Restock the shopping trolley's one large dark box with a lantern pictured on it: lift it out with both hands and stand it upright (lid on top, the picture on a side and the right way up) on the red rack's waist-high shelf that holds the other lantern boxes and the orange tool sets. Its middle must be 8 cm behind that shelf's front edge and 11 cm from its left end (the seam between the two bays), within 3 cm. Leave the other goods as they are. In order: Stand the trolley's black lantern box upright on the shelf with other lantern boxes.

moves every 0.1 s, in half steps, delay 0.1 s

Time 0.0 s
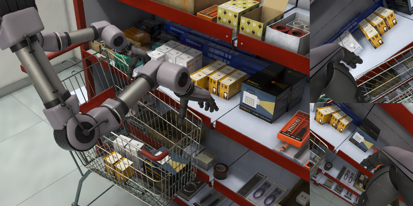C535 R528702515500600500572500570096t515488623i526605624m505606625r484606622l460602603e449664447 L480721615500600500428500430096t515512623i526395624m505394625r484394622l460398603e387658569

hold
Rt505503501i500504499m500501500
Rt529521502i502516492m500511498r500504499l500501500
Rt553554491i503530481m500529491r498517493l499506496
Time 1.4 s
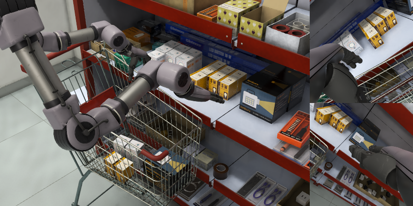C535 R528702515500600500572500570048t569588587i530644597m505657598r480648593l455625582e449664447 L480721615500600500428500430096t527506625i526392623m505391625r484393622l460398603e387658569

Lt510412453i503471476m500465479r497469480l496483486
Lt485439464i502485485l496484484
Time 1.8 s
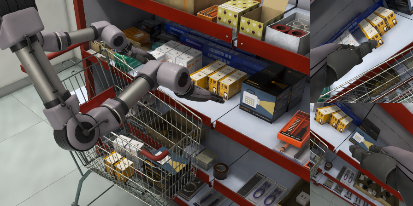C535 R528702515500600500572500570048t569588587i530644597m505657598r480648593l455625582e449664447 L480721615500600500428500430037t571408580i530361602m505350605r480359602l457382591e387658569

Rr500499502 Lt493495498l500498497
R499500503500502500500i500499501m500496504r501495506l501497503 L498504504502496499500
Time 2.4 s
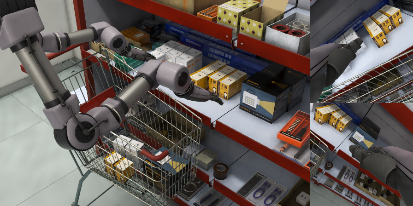C535 R528703516498600500573501568043t569588587i530640602m505653603r480643599l456621586e449664448 L479722617503600501434503425028t556396574i530360601m505347602r480355597l456381589e386658568

R494508516501514509500 L485518539508466483500l499497496
R494508516501514509500i500501499r500499501 L487516538508468480500
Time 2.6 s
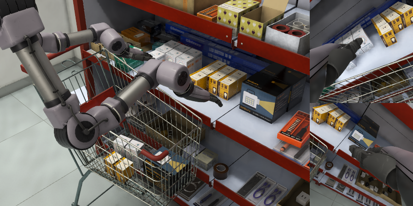C535 R527703517496600500576503565041t569588587i530639602m505649607r480641602l456619589e448665451 L478724621507600503443507418028t556396574i530360601m505347602r480355597l457382590e386658569

R494508516501514509500 L487514538507468478500
R495508518501516509500 L485510539509470477500
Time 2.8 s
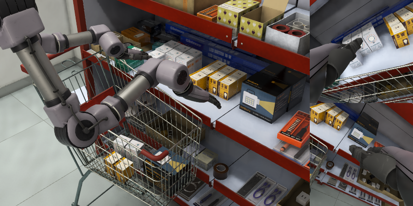C535 R527704519492600501579505561041t569588587i530640601m505649608r480640603l457618590e448666454 L477726625513599507453513412028t556396574i530360601m505347602r480355597l456381590e385659569

R495510518499516510500 L488506539509472474500
R495508518499516510500 L490504536508476473500
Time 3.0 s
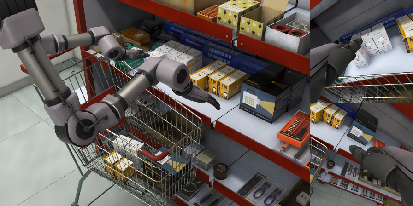C535 R526705521489599502582508556041t569588587i530640601m505649608r480640603l457618590e447667457 L476727630521597512465519408028t556396574i530360601m505347602r480355597l456381589e384659570

R493510519499516510500 L492502534506476469500
R493510519501516509500 L494498531507478467500
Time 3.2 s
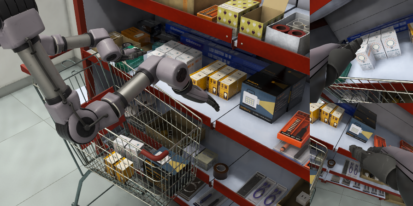C535 R525706523486599503585511551041t569588587i530640601m505649608r480640603l457618590e447668461 L475727634529594517475524406028t556396574i530360601m505347602r480355597l456381589e384659570

R492510520501516512500i500504496m500501499r500498502l500499501 L496496529505482465500
R493510522501516512500t498501499i500503496m500500499r500497503 L498494526504486463500
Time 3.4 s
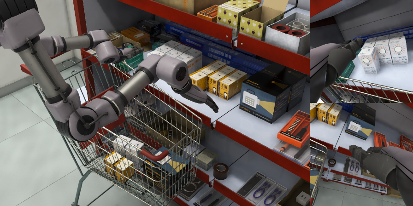C535 R524707525483598504588514546041t569588587i530640601m505649608r480640603l457618590e446669464 L475727637538590521486528405028t556396574i530360601m505347602r480355597l456381589e383660570

R492510524501518512500t496503499i500501498m500499501r500496504l500498502 L499492524502488463500
R491510523499518510500t495503499m500498502r500496504 L502488521500490461500
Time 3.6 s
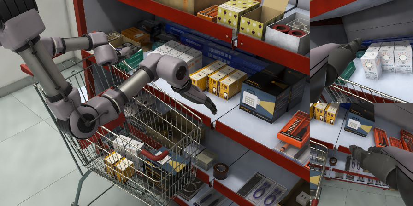C535 R523708527478597506590517541042t568588586i530641600m505649607r481638604l457617591e446669467 L475726640548584525495531405028t556396574i530360601m505347602r480355597l456381589e382660570

R491508523499518510500t495504498m500496503r500497503l500498502 L505486518498492461500
R492508524499516510500t503498501i500502498m500500499r500504496l500502498 L507484514496496462500
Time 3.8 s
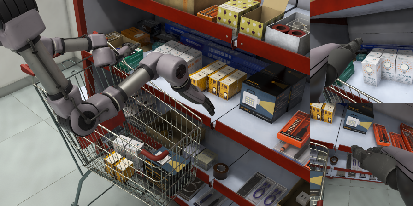C535 R522709529475597507591521535038t565590586i530639602m505648608r481636607l457616592e446669471 L476725642558577527502531405028t556396574i530360601m505347602r480355597l456381589e382660571

R492510527501516512500m500502498 L509480513493498461500
R492510527501518512500 L508480509492500462500
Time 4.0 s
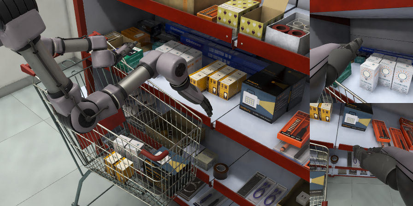C535 R521710532472596509592524529036t564591585i530639602m505645610r481635607l457616592e445669475 L477723644568569527508529405028t556396574i530360601m505347602r480355597l456381589e382660571

R491510526498518511500i500499500 L509480506490502463500
R489508527498518511500 L513480501487506463500
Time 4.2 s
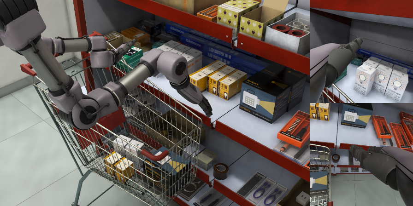C535 R520711535469594511593528524041t568588587i530641600m505648607r481639603l457618590e445669478 L478720645576560525511525404028t556396574i530360601m505347602r480355597l456381589e382660572

R487508531499516513500i500498502 L515480497485510467500
R487508531499518513500i500499501 L524486482483518475500
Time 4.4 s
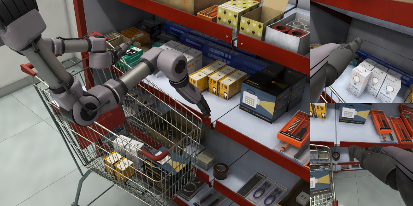C535 R519712538465593512593532517041t568588587i530639601m505648607r480640603l457618590e445669482 L479718645584550521512520403028t556396574i530360601m505347602r480355597l456381589e382660572

R486510533499518513500 L533494463486528486500
R486508533499518513500 L540494449491536489500
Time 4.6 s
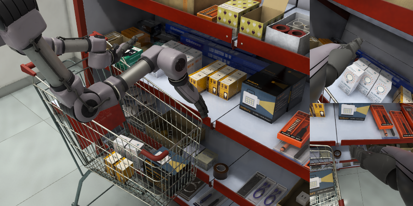C535 R518713541462591514592537511040t568588587i530639602m505648607r480640603l457618590e445668486 L482716643589543513508513401028t556396574i530360601m505347602r480355597l456381589e382660572

R486508533498518511500 L539492443492538491500
R485508534499518510500 L533492442490538492500
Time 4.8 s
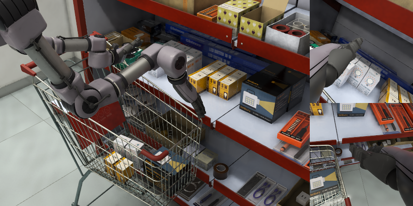C535 R516714544459589517591541505040t568588587i530638602m505648607r480640603l457618590e445668490 L486715638592540500496509400028t556396574i530360601m505347602r480355597l456381589e382659573

R482508534498518511500 L530492444487536494500
R483506536499518513500 L524492450479532494500
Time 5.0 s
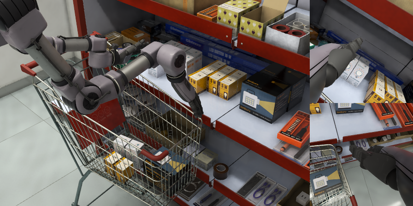C535 R515715548457588519590544499040t568588587i530638602m505648607r480640603l457618590e445667494 L489715631592537487483506402028t556396574i530360601m505347602r480355597l456381589e383659573

R485506534498518511500 L517492460474528493500
R483506536498516511500 L510496464469524497500
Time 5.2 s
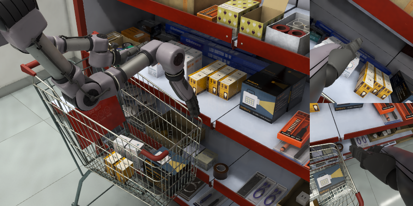C535 R513715552454586522587548493040t568588587i530638602m505648607r480640603l457618590e445666497 L492713625590534474472500404028t556396574i530360601m505347602r480355597l456381589e384658573

R479506533498516511500 L505498468467522501500
R482504534499516510500 L504500466466520503500
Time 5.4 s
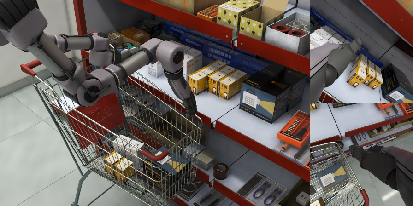C535 R511716555452584524585552487040t568588587i530638602m505648607r480640603l457618590e445665501 L493713621588529462464491407028t556396574i530360601m505347602r480355597l456381589e385658574

R482504534498516508500 L502500470467518508500
R480504535498514508500 L498502472466516511500
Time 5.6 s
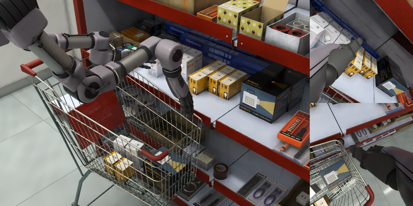C535 R509716559450583526581555482040t568588587i530638602m505648607r480640603l457618590e445663504 L494713617585524452457479412028t556396574i530360601m505347602r480355597l456381589e385657575

R479504533498514511500 L497502473467516512500
R479504533498516511500 L493504476468514517500
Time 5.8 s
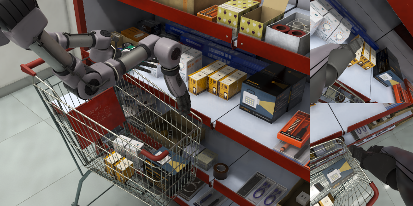C535 R507716563449581529579557477040t568588587i530638602m505648607r480640603l457618590e444662507 L493713614581521445453467418028t556396574i530360601m505347602r480355597l456381589e386656575

R479502533498516508500 L494504480470512520500
R478504532498514508500 L494504480470510523500
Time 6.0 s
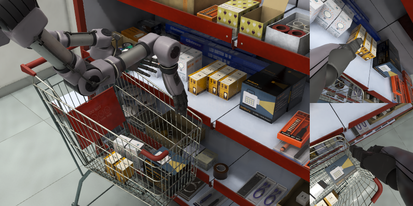C535 R504717566447579531575560472040t568588587i530638602m505648607r480640603l457618590e444661510 L492713611577519438451455425028t556396574i530360601m505347602r480355597l456381589e387655576

R478502532498514508500 L491506482471508524500
R478502532498514508500 L488504486472504526500
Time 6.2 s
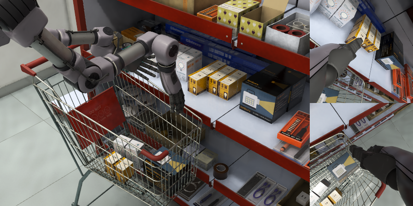C535 R502717570447578533571562468040t568588587i530638602m505648607r480640603l457618590e444660512 L492713609573518434453443433028t556396574i530360601m505347602r480355597l456381589e388654577

R475502531498514508500 L486504490473504528500
R475502531498514508500 L486506490474502529500
